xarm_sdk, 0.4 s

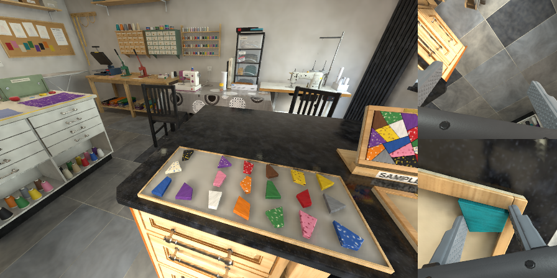R -36 -729 32, 0 0 -100, -98 22 0, 54. L 218 263 432, 0 0 -100, 0 100 0, 110. Base. Head -23 31. Camera 123 -35 412, 79 -34 -51, -39 -92 0
right.set_servo_cartesian([-35.6, -729.3, 32.3, -180.0, -0.1, -102.6])
right.set_gripper_position(420)
left.set_servo_cartesian([217.9, 263.3, 432.5, -180.0, 0.0, -179.9])
left.set_gripper_position(850)
base.move(0.0, 0.0, 0.0)
head.move(-23.1, 30.7)

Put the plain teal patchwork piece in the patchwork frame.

right.set_servo_cartesian([-35.6, -729.3, 31.9, -180.0, 0.0, -102.6])
right.set_gripper_position(497)
left.set_servo_cartesian([217.8, 263.3, 432.5, -180.0, 0.1, -179.9])
